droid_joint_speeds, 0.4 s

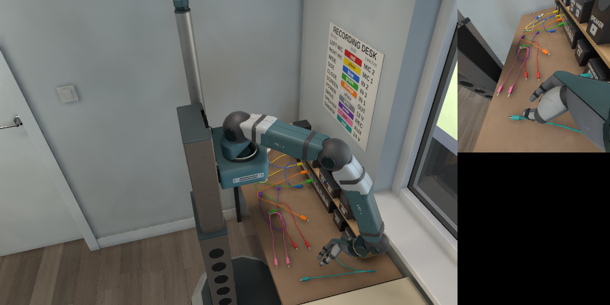R joints 46 84 73 66 -98, 281 -278 87, -76 -7 -64, 23 90 -37, 11, tips 15 29 125, 15 65 126, 6 43 74. Torso joints 804. Base. Camera -126 -996 1219, 11 79 -60, 97 -21 -9

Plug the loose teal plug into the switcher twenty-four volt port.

[0.03, 0.22, -0.37, 0.48, -0.64, 0.89, 0.000, 0.000, 0.000, 0.000, 0.000, 0.000, 0.000, 0.000, 0.000, 0.000, 0.000, 0.000, 0.000]
